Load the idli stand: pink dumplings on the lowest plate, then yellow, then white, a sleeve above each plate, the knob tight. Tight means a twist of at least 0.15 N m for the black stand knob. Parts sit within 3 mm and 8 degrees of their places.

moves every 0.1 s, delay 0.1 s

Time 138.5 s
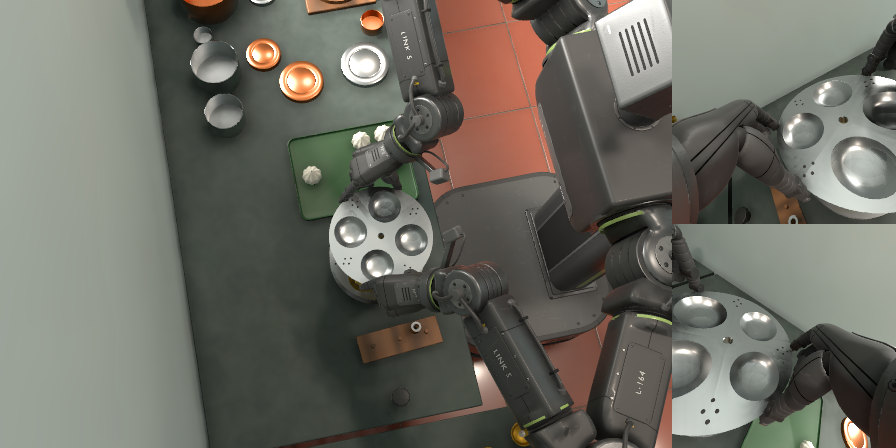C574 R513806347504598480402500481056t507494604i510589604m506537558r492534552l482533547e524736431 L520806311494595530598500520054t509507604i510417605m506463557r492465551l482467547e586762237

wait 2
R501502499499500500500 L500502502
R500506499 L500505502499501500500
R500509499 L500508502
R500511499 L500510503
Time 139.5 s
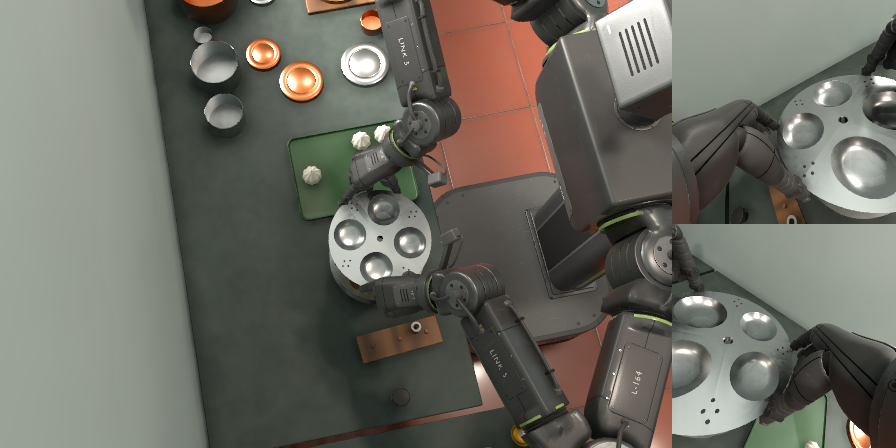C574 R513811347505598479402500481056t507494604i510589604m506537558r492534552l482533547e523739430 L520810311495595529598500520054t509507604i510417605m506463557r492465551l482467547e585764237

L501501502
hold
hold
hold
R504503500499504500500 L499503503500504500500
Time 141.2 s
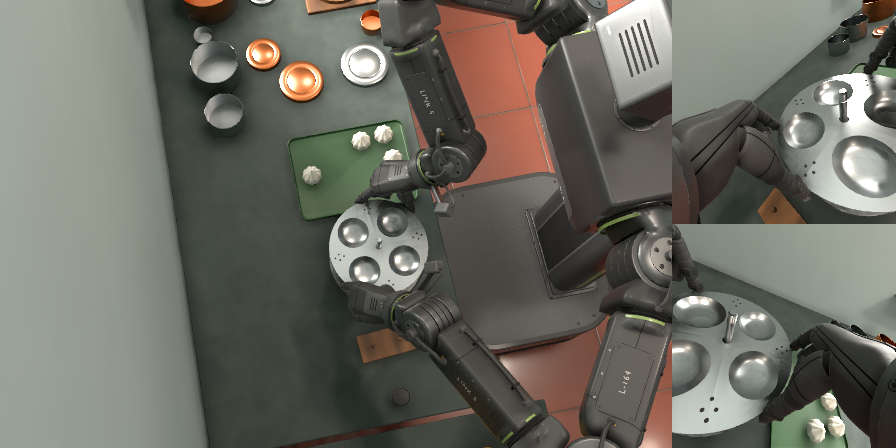C574 R520823348496598479402500519053t510497605i512587604m506537558r492534552l482533547e523735408 L513823310507595529598499481053t511506604i512417606m506463559r492465552l482467547e583767238

R503500517t503506500m500500499r500500499l500501499 L498500486r500500502
R499495521t501497500l500501500 L499494483501499500500
R492490525501498500500t500497499i500498500m499500505r500499504l501500504 L502488478502497500500t500497500i500499499r500501502l500500501
R475494529505492500500t500503499i500492500 L510489470504492501500t500491500i500505499r500501502
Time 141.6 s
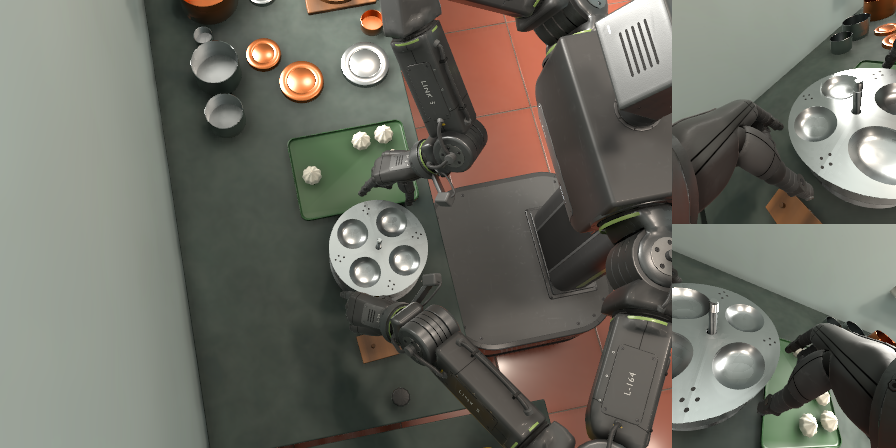C574 R520822354496598479402501519050t513497605i512583606m505537559r492534552l482534547e524733414 L512822304506595530598499482053t512506604i512419606m506463562r492466554l482467549e587767236

R458502532508485500500t500508499i500489500m500500504 L519494462506486501500t500487500i500508499
R445510532511481501500t500507499i500490499e499521556 L527503457508482501500t500488500i500507499
R439516531512479501500t500507500i500491500e495536557 L531509455510479500500t500488500i500508500
R437522531512478501500t500503500i500495500e494547553 L531509454510479500500t500488500i500512500
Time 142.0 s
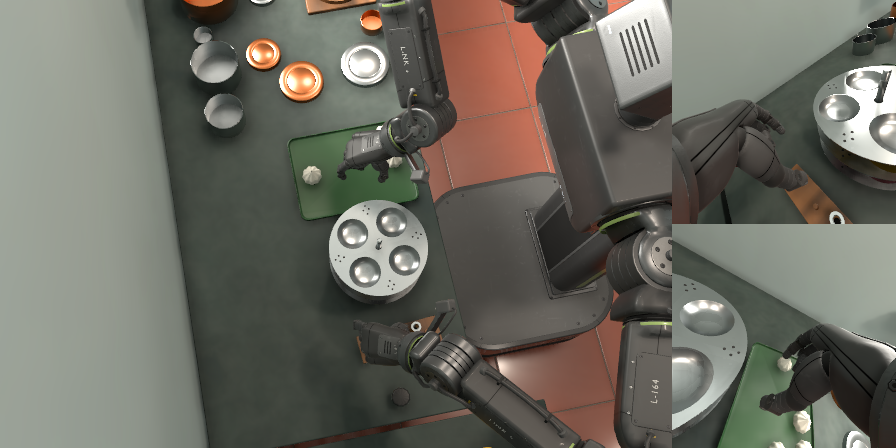C574 R505824363500599488400500501034t513507605i512570605m505537563r492533555l483533550e524738431 L519822291499592538600501499033t512491605i512428606m506463562r492466555l482467550e604770233

R440527530512479501500t500503500i500497500e495550544 L530505454510480500500t500490500i500511500
R453531525509485501500e495549532 L524498458507485500500t501500500i500501500
R469532518506491501500t500503500i500499500e495543520 L518493466504491499500t500496499i500504499m500500498r500500498l500500499
R484524511t500501500i500498500e496531509 L510492478t500498500i500503500m499500500r499500500l501500500
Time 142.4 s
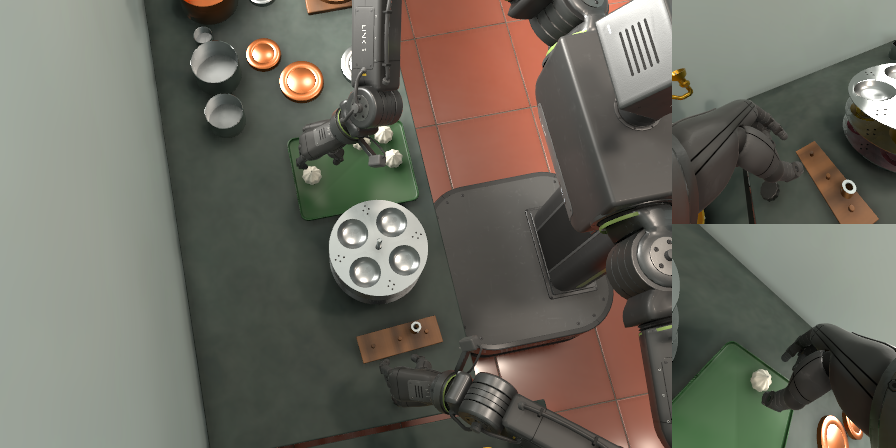C574 R489833372501600499402501482029t512510605i512567605m505537563r492534555l483533550e522752442 L527822278491588546598500518022t513484604i512436605m506463562r492466555l482467550e622773233

Rt500503500i500495500m500500498r500501498l500500498 Li501505499
Rt500501500i500499500m499500500r499500500l500499500 L502497496500499500500i500501500m500500501r500500501l500500501
Rt500501500i500502500r500500501 Lt500497500i500503500
Rm500500501r500500501l500500501 Lt500499500i499500500
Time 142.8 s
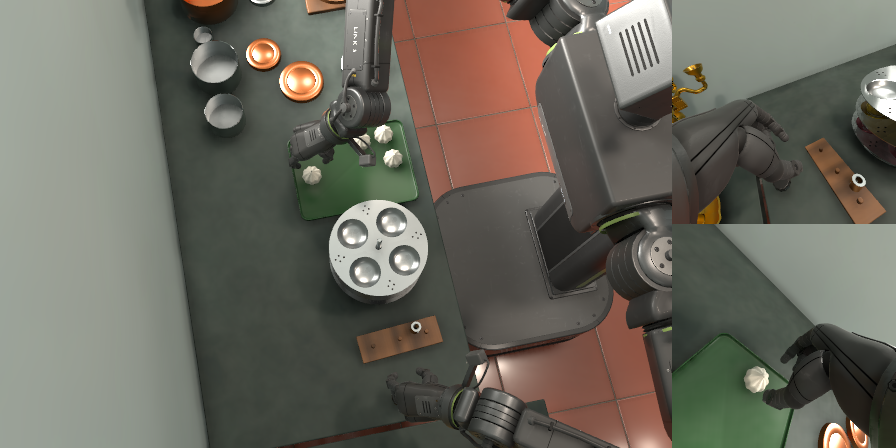C574 R487837373500600500402500481027t513512605i513565605m505537562r491534555l482532550e522757444 L528821275491588546598500519017t513481605i513440605m505463562r492466555l482467550e625773234

Lt500501500
Lt500501500i500499500
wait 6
R500500502 L500499502
hold
L500499502
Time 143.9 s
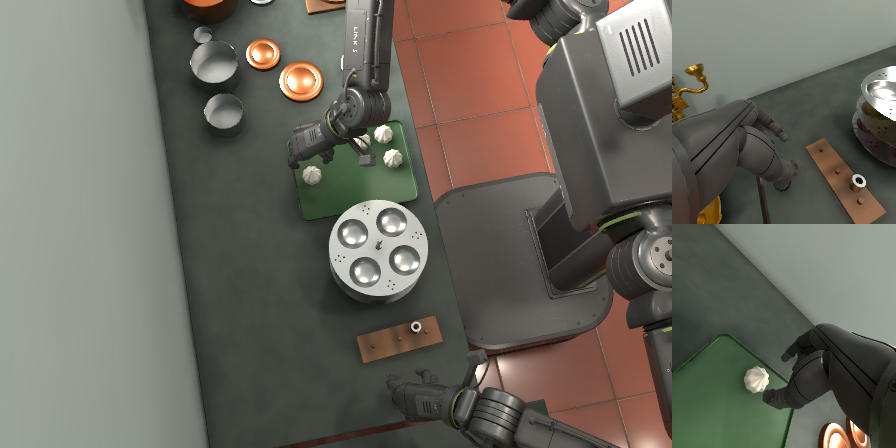C574 R487837373500600500402500481027t513512605i513567605m505537562r492534555l482533550e522757444 L527821275491588546598500519017t513481605i513440605m505463562r492466555l482467550e625773234

hold
hold
R501505498e498509500
R501511495e496518498
R501518495
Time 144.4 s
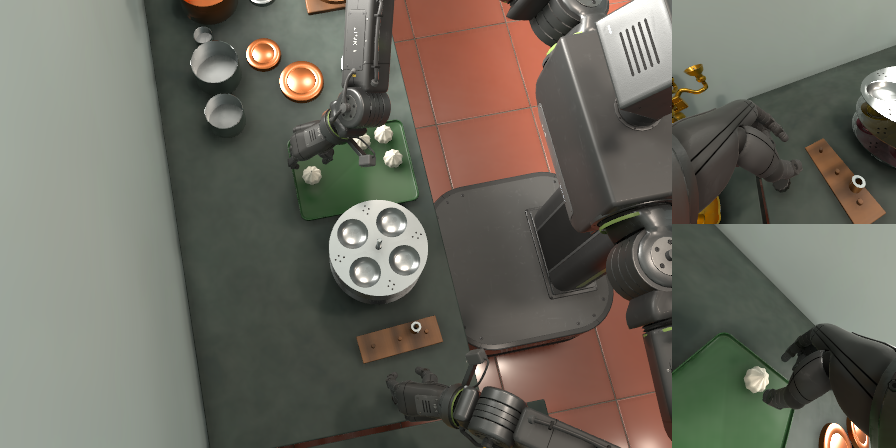C574 R487838372500600500402500481027t513512605i513567605m505537562r492534555l482533550e521759444 L527821275491588546598500519017t513481605i513440605m505463562r492466555l482467550e625773233

R501523497
R501524499499500501500
R501521500
R501514501
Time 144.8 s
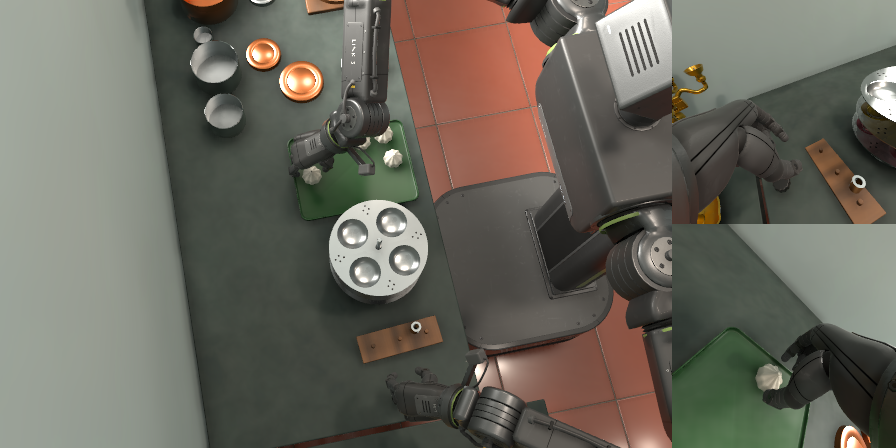C574 R487845371500600500402500481027t513512605i513567605m505537562r492534555l482533550e520765442 L527821275491588546598500519017t513481605i513440605m505463562r492466555l482467550e625773234

hold
hold
Rt500503500i500497500
Rt500505500i500495500
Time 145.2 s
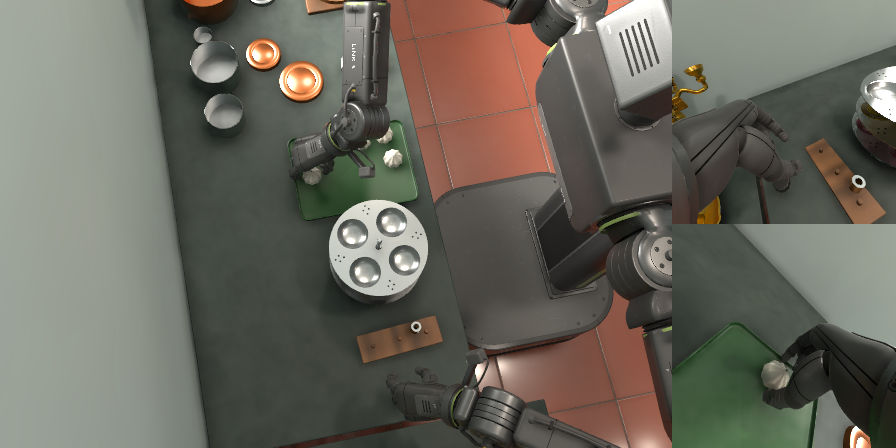C574 R487847371499600500402499481026t513512605i513566605m505537562r492534555l482533550e520767442 L527821275491588546598500519017t513481605i513440605m505463562r492466555l482467550e625773234

Rt500505500i500495500
Rt500505500i500495500
Rt500505500i500495500
Rt500505500i500495500
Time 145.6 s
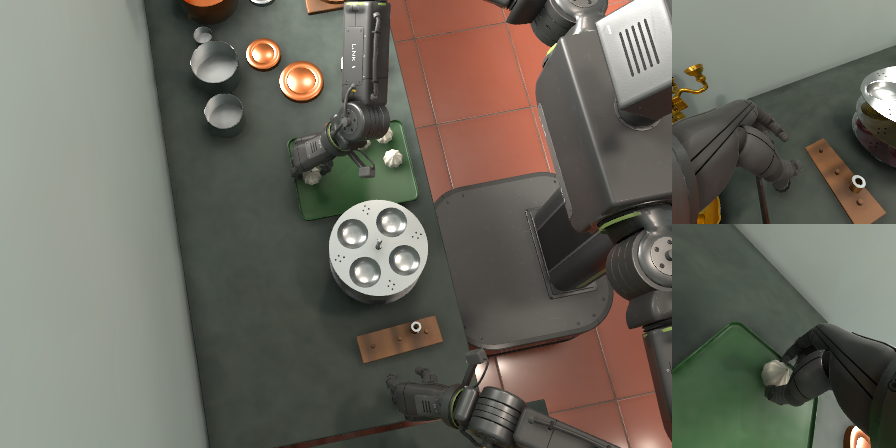C574 R487847371499600500402499481019t513518605i513561605m505537562r492534555l482533550e520767442 L527821275491588546598500519017t513481605i513440605m505463562r492466555l482467550e625773234

Rt500504499m500500499r500500499l500500499
Ri501496499m500500497r500500498l500500498
R501498500t500506499i501493499r500500497
R501489499m500500497l500500498
R502476496r500500498l500500498
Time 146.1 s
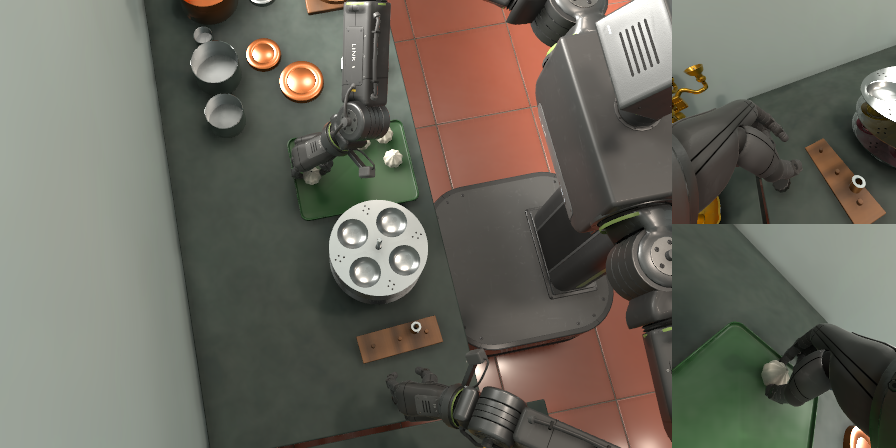C574 R487847371500600500402499481017t512518605i513559606m505537560r492534553l482533549e520766442 L527821275491588546598500519017t513481605i513440605m505463562r492466555l482467550e625773234

R505461489e501475496
R508449480e500468489
R511444469e498466480
R515445461e497467473
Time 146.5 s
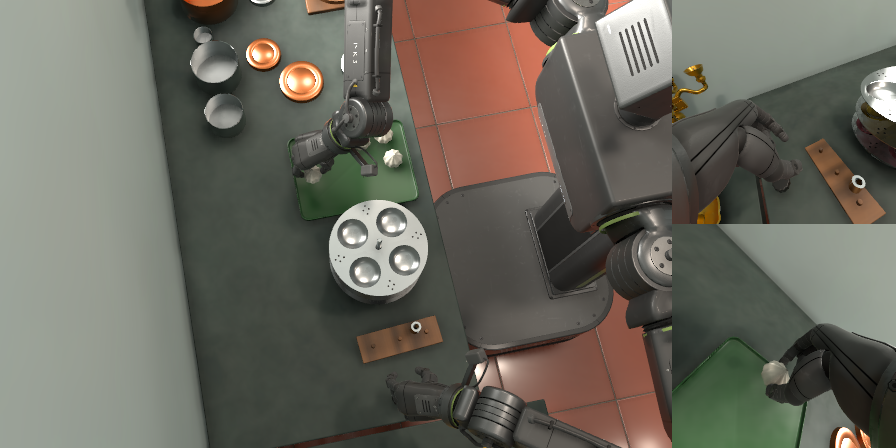C574 R488835367499600499402499481016t512519605i513559606m505537558r492534552l482533547e520758440 L527821275491588546598500519017t513481605i513440605m505463562r492466555l482467550e625773234

R518449455e496471464
R521454450e496471457
R524460447e500465447
R526465444t501506499m500500499r500501499l501501499e505460441
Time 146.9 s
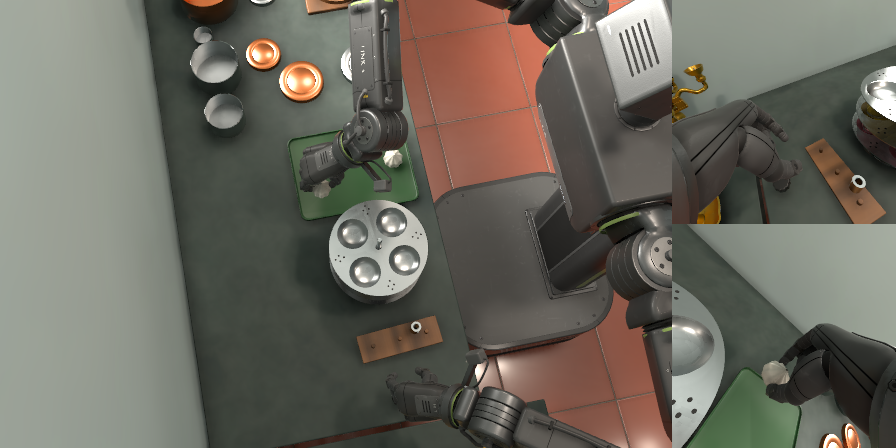C574 R493819352499600500402499481016t512519605i513558606m505537558r492534552l482533547e519747427 L527821275491588546598500519017t513481605i513440605m505463562r492466555l482467550e625773233

R528471443e510462437
R530477441e511472437
R532487440e509487437
R532497442e512493436
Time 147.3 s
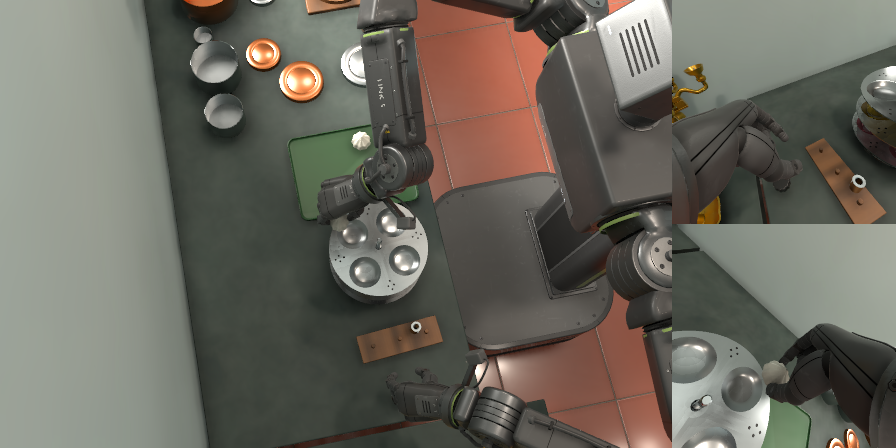C574 R502810333499600500402499481015t513520605i513558606m505537557r492535551l482534546e522737406 L527821275491588546598500519017t513481605i513440605m505463562r492466555l482467550e625773233

R527509454e512496446
R519517469e510501459
R511515484
hold
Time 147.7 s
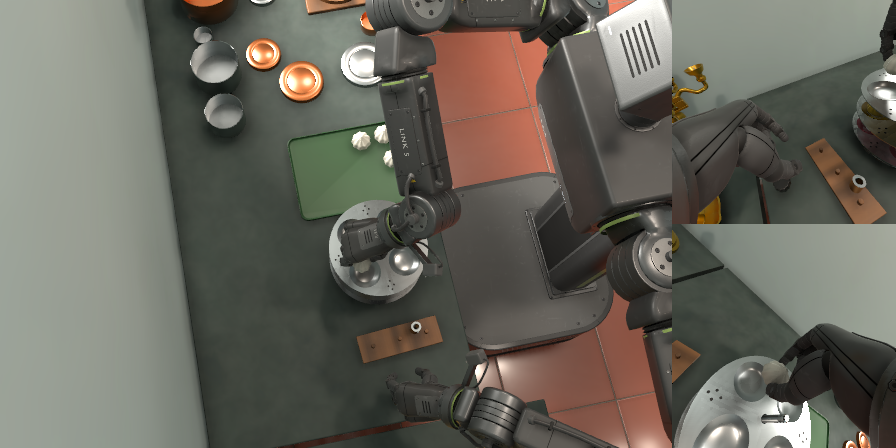C574 R510813319500600500402500481015t513520605i513558606m505537557r492535551l482534546e525737392 L527821275491588546598500519017t513481605i513440605m505463562r492466555l482467550e625773233

hold
hold
R501500501
hold
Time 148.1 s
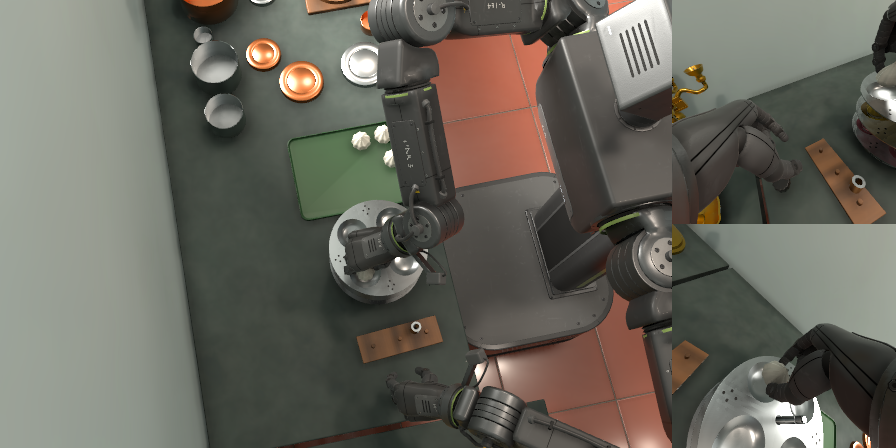C574 R511814318499600500402499481015t513520605i513558606m505537557r492535551l482534546e525737391 L527821275491588546598500519017t513481605i513440605m505463562r492466555l482467550e625773233

R502501501
R502504502500500501500e497506500
R502508502499500502500e495510500
R501512502e496511496
R499512502e496510497
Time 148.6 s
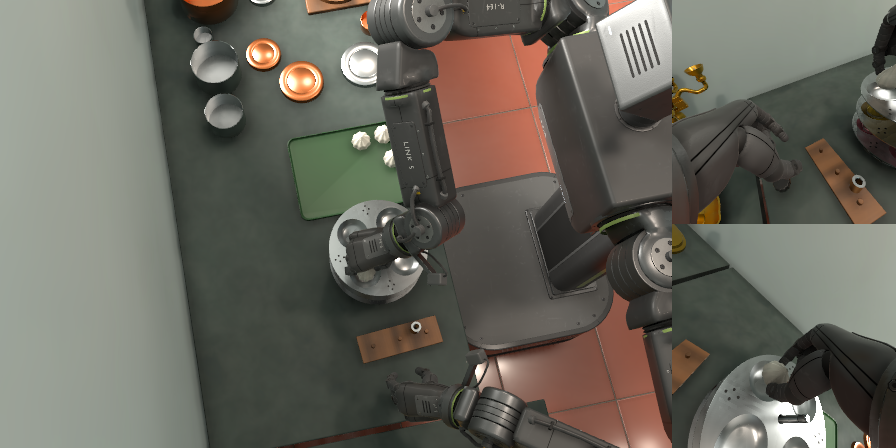C574 R511816318498600499402498481015t513520605i513558606m505537557r492535551l482534546e524740391 L527821275491588546598500519017t513481605i513440605m505463562r492466555l482467550e625773233

R497509504
R496505505
R495502506
R496500505
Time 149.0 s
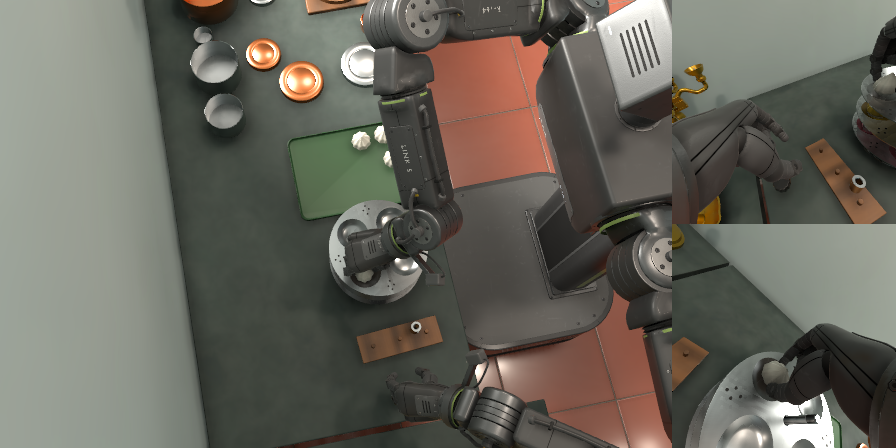C574 R510819318498600499402498481015t513520605i513558606m505537557r492535551l482534546e523741391 L527821275491588546598500519017t513481605i513440605m505463562r492466555l482467550e625773233

hold
R499499502
hold
hold
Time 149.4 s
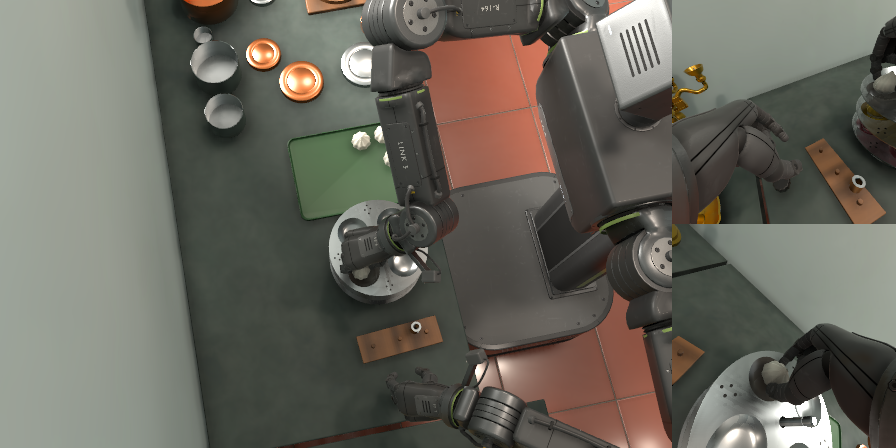C574 R509819319498600499402498481015t513520605i513558606m505537557r492535551l482534546e523741392 L527821275491588546598500519017t513481605i513440605m505463562r492466555l482467550e625773233

hold
R502499500
R504499499
R505500498
R506500498
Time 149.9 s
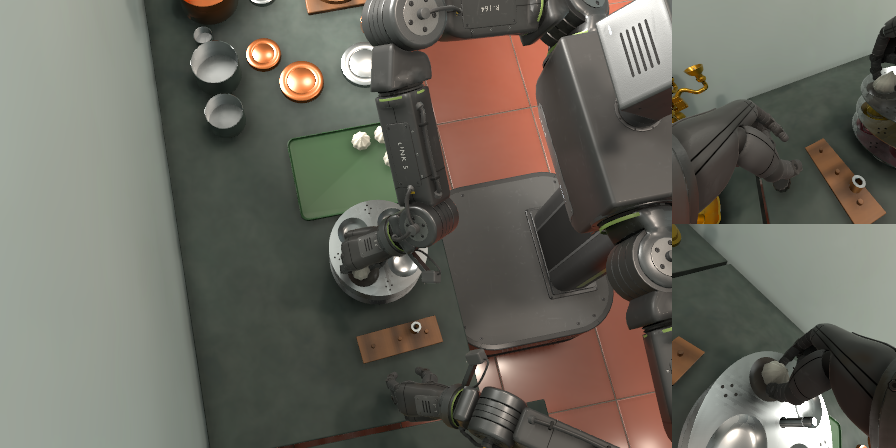C574 R509819319498600499402498481015t513520605i513558606m505537557r492535551l482534546e523741391 L527821275491588546598500519017t513481605i513440605m505463562r492466555l482467550e625773233

hold
Rt501503499i500496499
Rt500501500i500499500
R501499501t500499500i500501500
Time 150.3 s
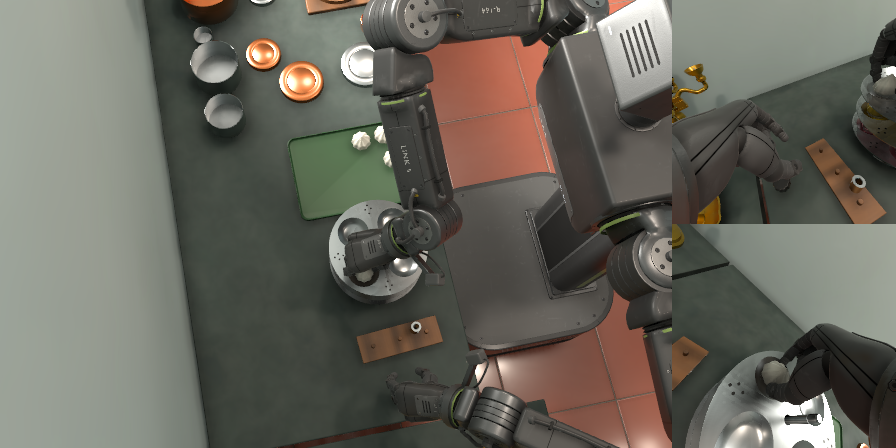C574 R510819318498600499402498481015t513520605i513558605m505537557r492535551l482534546e523741391 L527821275491588546598500519017t513481605i513440605m505463562r492466555l482467550e625773233

Rt500499500i500502500
Rt500498500i500502500
Rt500498500i500502500
Rt500498500i500502500
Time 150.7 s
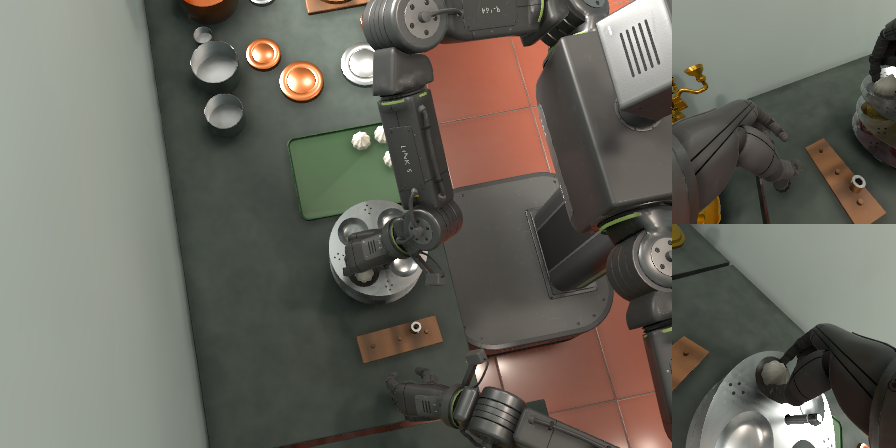C574 R510819318498600499402498481018t513518605i513561606m505537557r492535551l482534546e523741391 L527821275491588546598500519017t513481605i513440605m505463562r492466555l482467550e625773233

Rt500499500m500500501r500500501l500500501
R501498501t500498500i500502500m500500503r500500502l500499502
R501489502500499500500t500495500i500505500m500500504r500500502l500499502
R500477505500497500500t500496500i500504500r500500502l500499502
R500464517500492500500m500500502
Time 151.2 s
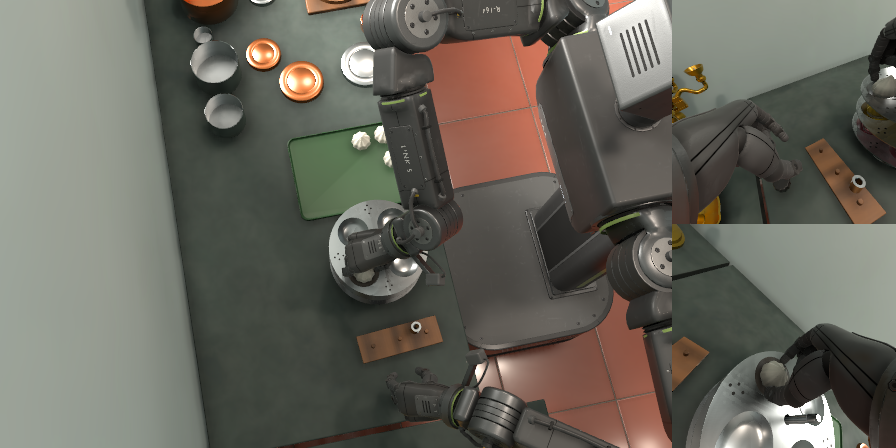C574 R510817318498600499402498480025t513514605i513565606m505537561r492534553l482533548e523740392 L527821275491588546598500519017t513481605i513440605m505463562r492466555l482467550e625773233

R499457531500487500500r500500502l500500502e503474547
R499466548501482500500m500500501e502478565
R499480560501479500500e502487577
R499498568501478499500r500499501e502500583
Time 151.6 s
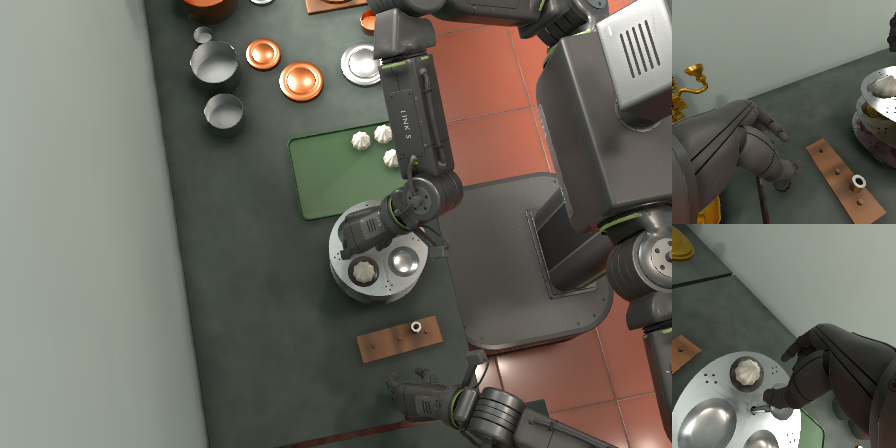C574 R510806328498600499406498466027t513512605i513566606m505537562r492534555l482533550e524733410 L527821275491588546598500519017t513481605i513440605m505463562r492466555l482467550e625773233

R499510571501478499500e505510586
R501519571501478499500e509519585
R502524570501478499500e515524583
R503528568500478499500
